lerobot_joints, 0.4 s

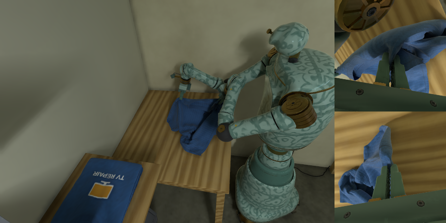R joints 57 -10 -4 71 53 -139 63, 618 -133 208, 24 8 -97, 1 -100 -8, 4. L joints 63 3 -74 117 83 -128 2, 365 -97 216, 39 -29 -87, -57 67 -48, 5. Torso joints 367. Base. Camera 344 951 1042, 26 -72 -64, -96 -24 -12
{"right_j1.pos": 56.8, "right_j2.pos": -9.6, "right_j3.pos": -4.4, "right_j4.pos": 71.3, "right_j5.pos": 52.7, "right_j6.pos": -139.1, "right_j7.pos": 62.9, "right_grip.pos": 4, "left_j1.pos": 62.8, "left_j2.pos": 2.5, "left_j3.pos": -73.9, "left_j4.pos": 117.3, "left_j5.pos": 83.1, "left_j6.pos": -128.1, "left_j7.pos": 2.5, "left_grip.pos": 5, "t1.pos": 367.5, "forward.pos": 0.0, "left.pos": 0.0, "turn_left.pos": 0.0}

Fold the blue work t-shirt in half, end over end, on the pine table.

{"right_j1.pos": 56.8, "right_j2.pos": -9.8, "right_j3.pos": -4.5, "right_j4.pos": 71.4, "right_j5.pos": 52.6, "right_j6.pos": -139.3, "right_j7.pos": 63.1, "right_grip.pos": 0, "left_j1.pos": 62.7, "left_j2.pos": 2.9, "left_j3.pos": -73.8, "left_j4.pos": 117.9, "left_j5.pos": 83.2, "left_j6.pos": -128.1, "left_j7.pos": 2.5, "left_grip.pos": 3, "t1.pos": 367.5, "forward.pos": 0.4, "left.pos": -63.8, "turn_left.pos": -1.0}
